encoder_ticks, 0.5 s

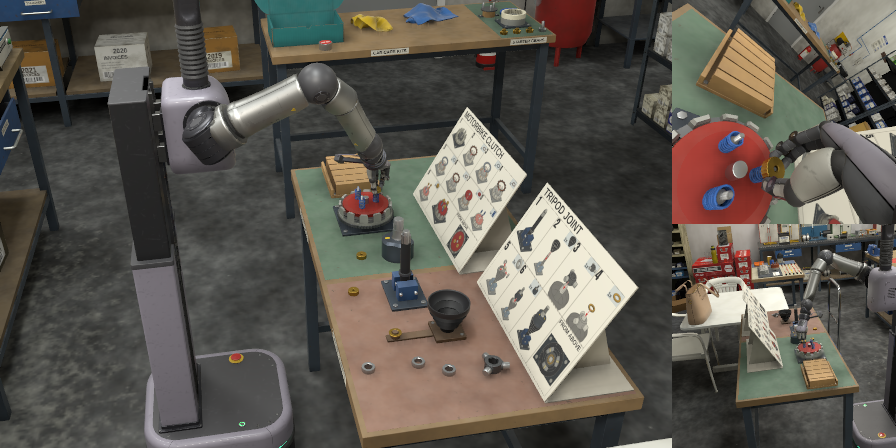R joints 122 10 25 99 45 -6 -102, 503 19 96, 0 0 -100, 53 85 0, 17, tips 11 23 104, 21 52 106, 5 52 105, -8 35 48. Torso joints 799. Base. Camera 98 -1825 1123, 13 85 -52, 99 -17 -2
3433,2160,2333,3176,2565,1976,887,17,11,23,104,21,52,106,5,52,105,-8,35,48,799,0,0,2048

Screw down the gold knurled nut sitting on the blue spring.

3334,2170,2567,3244,2743,2692,1335,2,16,47,95,18,39,101,5,43,101,-8,36,47,799,0,0,2048
